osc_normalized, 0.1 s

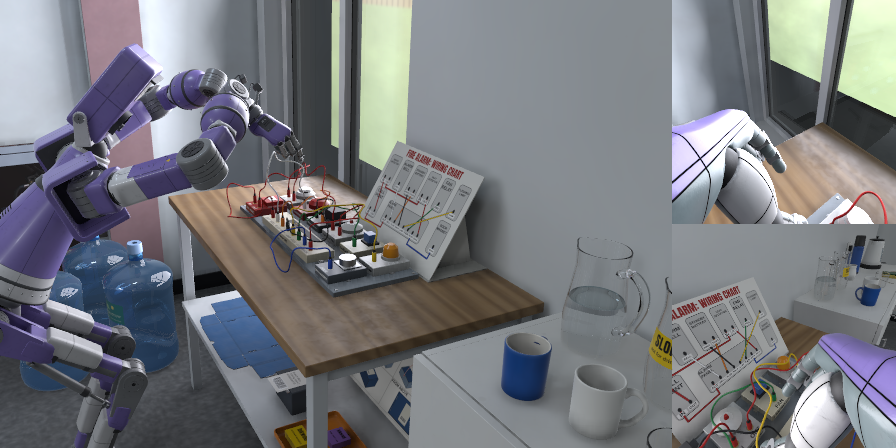R 612 -215 1083, 50 20 -84, 34 -94 -2, 32, tips 15 15 124, 15 79 125, 6 44 74, -10 40 66. L 631 132 1083, 50 -18 -85, -34 -94 0, 30, tips 15 -16 124, 15 -79 125, 6 -43 74, -10 -40 66. Base. Camera -52 -1826 1552, 42 84 -36, 90 -44 1

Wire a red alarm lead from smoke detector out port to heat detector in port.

[-0.111, -0.047, 0.026, 0.000, 0.000, 0.000, 0.30, 0.000, 0.000, 0.000, 0.000, 0.000, 0.000, 0.000, 0.000, 0.000, 0.000, 0.000, 0.000, -0.112, 0.049, 0.023, 0.000, 0.000, 0.000, 0.32, 0.000, 0.000, 0.000, 0.002, -0.007, 0.001, 0.000, 0.000, 0.000, 0.000, 0.000, 0.000, 0.000, 0.000, 0.000]
